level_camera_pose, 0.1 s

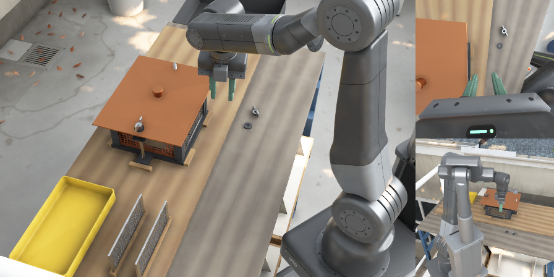R 29 883 972, 0 100 1, 99 0 -16, 32. Camera 1894, -1 73 68, 100 1 0
R507721493500600501599500484032

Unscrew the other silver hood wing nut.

R496716488500600500600500490032
